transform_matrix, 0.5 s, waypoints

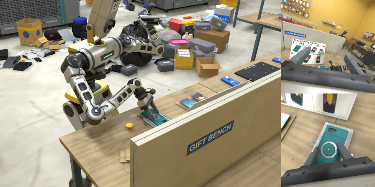R 444 -4 35, 59 14 -80, 25 -97 1, 60. L 277 231 454, 78 -62 -7, -61 -79 8, 110. Base. Camera 1083 -1150 929, -47 73 -50, 83 55 2
right matrix: 0.771 0.245 0.587 0.444 0.199 -0.969 0.144 -0.004 0.605 0.005 -0.797 0.035; gripper: 0.060
left matrix: 0.104 -0.614 0.782 0.277 0.020 -0.785 -0.619 0.231 0.994 0.080 -0.069 0.454; gripper: 0.110
base: 0.000 0.000 0.000

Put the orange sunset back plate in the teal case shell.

right matrix: 0.773 0.254 0.580 0.452 0.202 -0.967 0.155 -0.020 0.601 -0.002 -0.799 0.062
left matrix: 0.104 -0.614 0.782 0.300 0.021 -0.785 -0.619 0.247 0.994 0.080 -0.069 0.419; gripper: 0.096
base: -0.001 0.000 0.000
